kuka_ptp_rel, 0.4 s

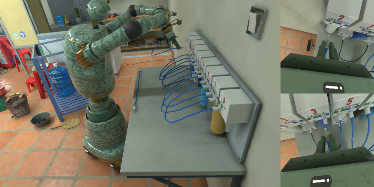R joints 128 12 -104 81 -118 89 -137, 632 -30 275, 50 0 -87, 0 -100 1, 14. L joints 134 41 -112 95 -114 82 -150, 631 230 275, 49 0 -87, 0 -100 0, 14. Torso joints 237. Base. Camera 498 -1185 664, -11 84 -53, 99 6 -11

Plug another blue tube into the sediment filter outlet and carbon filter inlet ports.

R: PTP_REL {A1 -1.72, A2 -3.00, A3 -0.27, A4 -3.76, A5 -0.25, A6 -0.97, A7 -0.05}
R: GRIP(0.3)
L: PTP_REL {A1 -2.04, A2 -2.60, A3 0.28, A4 -1.82, A5 -0.54, A6 -1.22, A7 1.72}
L: GRIP(0.0)
